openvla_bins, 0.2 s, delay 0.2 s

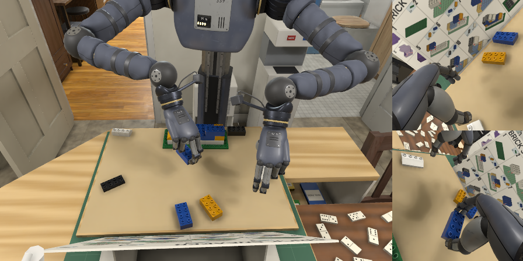R -27 59 730, -6 77 63, 56 55 -62, 57, tips 15 11 125, 24 83 125, 6 83 125, -10 42 57, -22 42 51. L 167 118 671, -1 76 65, 20 -64 74, 71, tips 15 -4 124, 24 -89 126, 6 -90 125, -10 -40 66, -22 -39 60. Base. Camera 618, 2 -76 -65

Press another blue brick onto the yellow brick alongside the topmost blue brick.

141 106 145 127 99 106 113 128 128 128 128 128 128 128 128 128 128 128 128 128 128 128 128 128 128 128 128 128 188 128 128 128 128 128 128 128 128 128 128 128 128 128 128 128 128 128 128
